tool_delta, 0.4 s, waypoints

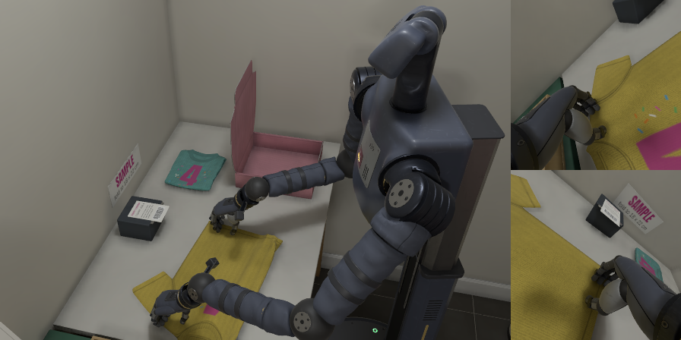R -97 1246 1217, 0 100 0, -94 0 34, 32, tips 15 24 124, 21 70 125, 4 70 125, -13 71 121, -28 73 109. L -222 1245 881, 0 100 1, 94 0 -35, 32, tips 15 -23 124, 21 -71 125, 4 -70 125, -13 -71 122, -27 -73 109. Base. Camera 1264, 0 63 77, 100 0 0

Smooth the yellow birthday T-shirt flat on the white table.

R500500504500500500501t500500500i500500500m500500500r500500500l500500500 L500500502500500500499t500501499i500501500m500500500r500500500l500500500
